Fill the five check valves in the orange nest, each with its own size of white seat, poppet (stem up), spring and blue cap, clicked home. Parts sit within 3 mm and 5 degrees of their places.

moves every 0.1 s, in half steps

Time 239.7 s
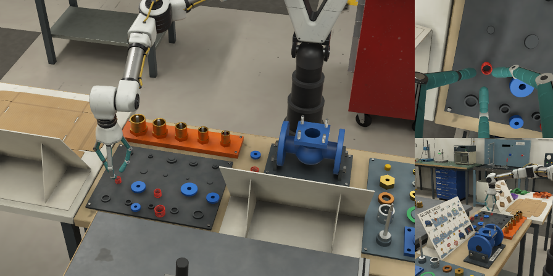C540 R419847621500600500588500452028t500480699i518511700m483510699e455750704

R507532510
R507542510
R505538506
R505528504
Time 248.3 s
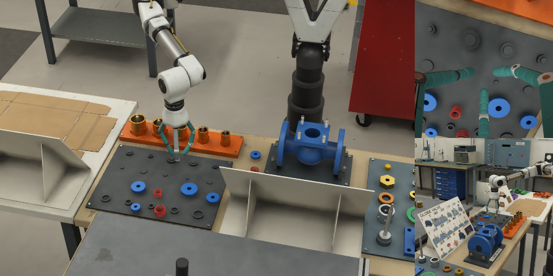C540 R469842632501600501588500452032t500478699i520511699m480511699e448746719

R437516388
R444514396
R450512411e545514416
R461508432e539510429
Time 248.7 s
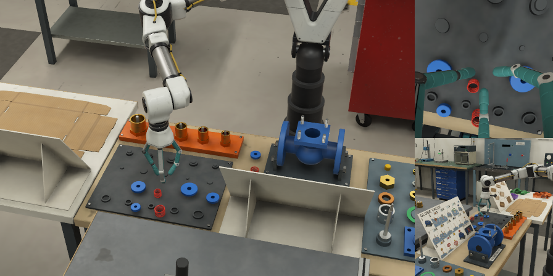C540 R458846613501600501588500452032t500478699i520511699m480511699e456750702

R472504451
R487500475
hold
R500496500
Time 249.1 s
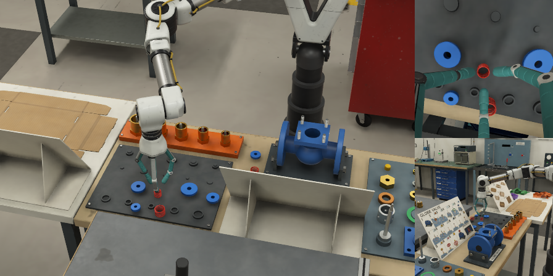C540 R454847606500600500588500452032t500478699i520511699m480511699e460750696

hold
hold
R502516501
R499534502
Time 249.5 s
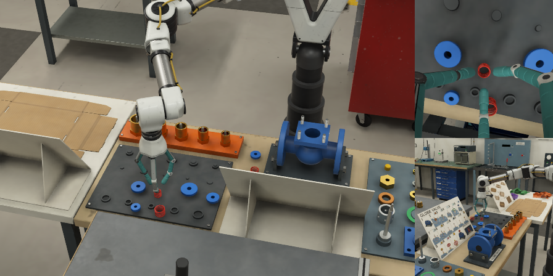C540 R454848606500600500588500452032t500478699i520511699m480511699e460750696

R499544502
R500540500
R502528501
R502518504
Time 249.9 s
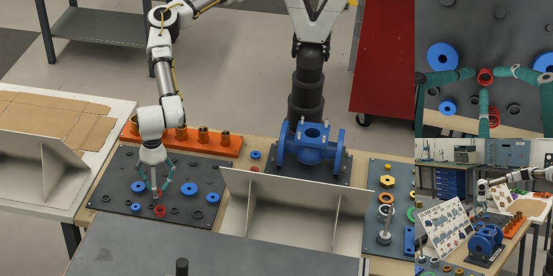C540 R454855606500600500588500452032t500478699i520511699m480511699e462754694

hold
R503502502
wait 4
R503496502
hold
hold
Rt500502500i498499500m502499500
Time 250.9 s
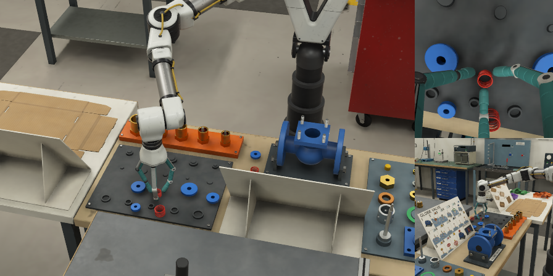C540 R454856606500600500588500452032t500478699i520511699m480511699e462755694

Rt500504500i496498500m504498500
Ri496498500m504498500
Rt500504500i496498500m504498500
Rt500506498i492495497m508495497
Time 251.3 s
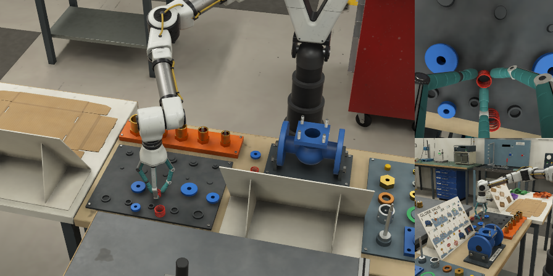C540 R454856606500600500588500452020t500484699i514508699m486508699e462755694

Rt500501500i499499500m501499500
Rt500506498i491495497m509495497
Rt500515495i480489492m520489492
R503494502t500522492i472484487m528484487
R503490502t500520493i475485489m525485489
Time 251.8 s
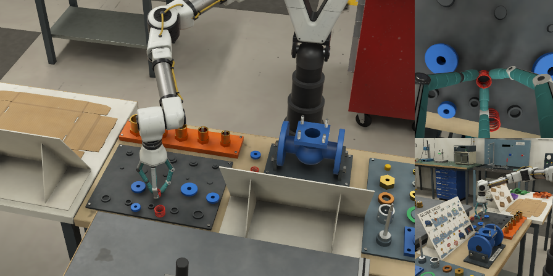C540 R454856606500600500588500452018t500485698i513507699m487509699e462755694

R502482504t500518494i477487490m523485490
R504472511t500516494i478488490m522485490
R507464523t500516495i479488491m521486491
R513460548t500515495i480489492m520487491e467476546
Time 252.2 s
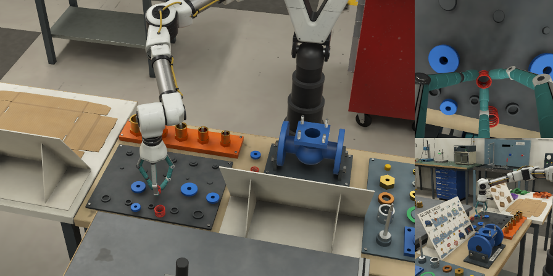C540 R454853608500600500588500452018t500485698i513507699m487508699e460753697

R521460571e457472573
R525462595e451472591
R530466609i481489492e452478602
R532466616e457480606
